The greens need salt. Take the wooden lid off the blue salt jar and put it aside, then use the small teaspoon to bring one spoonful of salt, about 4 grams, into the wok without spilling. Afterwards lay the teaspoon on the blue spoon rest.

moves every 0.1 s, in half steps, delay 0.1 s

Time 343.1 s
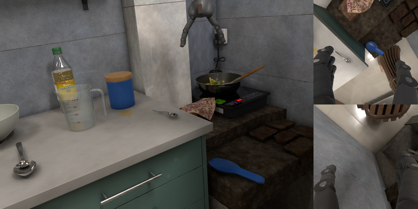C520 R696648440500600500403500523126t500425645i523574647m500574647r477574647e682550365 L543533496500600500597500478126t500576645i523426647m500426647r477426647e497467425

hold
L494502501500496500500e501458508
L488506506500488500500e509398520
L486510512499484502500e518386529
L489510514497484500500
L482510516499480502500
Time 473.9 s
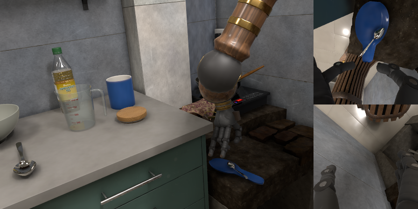C520 R696648440500600500403500523126t500425645i523574647m500574647r477574647e682550365 L559625454514597479571505570040t500530629i523397629m500472631r477400631e534537388

hold
hold
hold
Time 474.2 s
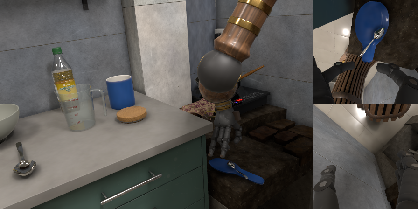C520 R696648440500600500403500523126t500425645i523574647m500574647r477574647e682550365 L559625454514597479571505570040t500530629i523397629m500472631r477400631e534537388

hold
hold
hold
hold
hold
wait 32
done
